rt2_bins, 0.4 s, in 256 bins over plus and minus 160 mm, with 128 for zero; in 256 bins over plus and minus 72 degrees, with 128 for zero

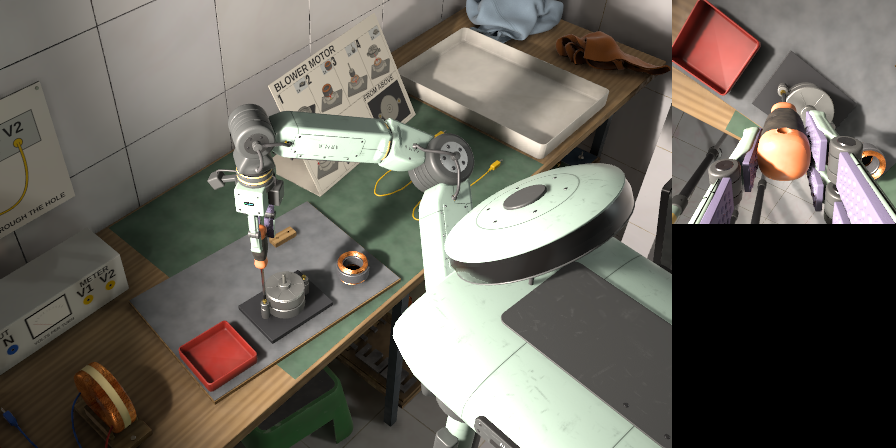R 628 110 1112, 1 0 -100, 60 -80 0, 31. Base. Camera -247 676 2148, 54 -47 -70, -65 -76 0

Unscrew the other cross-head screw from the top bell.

0 128 130 128 128 128 39 209 128 128 128
